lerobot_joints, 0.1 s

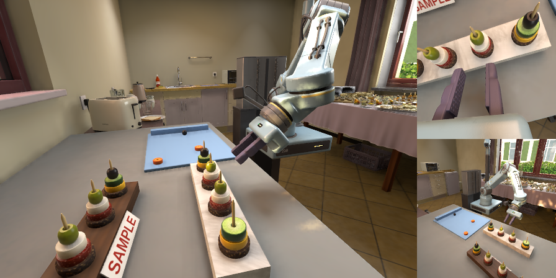R joints 12 45 -27 88 -55 46 -91, 534 -423 105, -13 -74 -66, -99 17 0, 30. Torso joints 483. Camera 903 -577 269, -92 22 -32, 24 97 -4
{"j1.pos": 12.5, "j2.pos": 44.7, "j3.pos": -27.5, "j4.pos": 88.2, "j5.pos": -55.2, "j6.pos": 46.4, "j7.pos": -90.9, "grip.pos": 41, "t1.pos": 483.0}

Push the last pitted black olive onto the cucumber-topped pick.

{"j1.pos": 11.6, "j2.pos": 43.3, "j3.pos": -30.6, "j4.pos": 94.0, "j5.pos": -55.6, "j6.pos": 47.1, "j7.pos": -85.6, "grip.pos": 41, "t1.pos": 483.0}
